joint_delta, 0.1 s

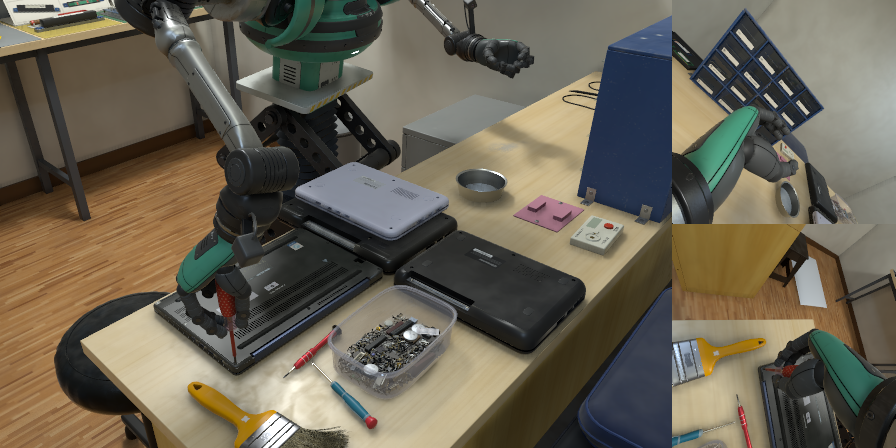R joints -18 104 -8 72 -83 81 -53, 319 -670 86, 12 20 -97, -80 -56 -21, 10, tips 16 33 124, 24 58 125, 7 56 125, -10 44 56, -22 42 50. L joints -66 59 31 137 41 22 95, 363 211 207, 37 -93 -2, -93 -36 -3, 42, tips 15 -18 124, 23 -75 126, 6 -75 125, -10 -40 66, -21 -39 60. Torso joints 228. Base. Camera 765 -1092 584, -47 72 -51, 84 54 -2

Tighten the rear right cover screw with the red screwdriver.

R463499534483515510526491t501520493i497489496m500493496r500500500l500500500 L501500499500500499499501t500500500i500500500m500500500r500500500l500500500 B500500500
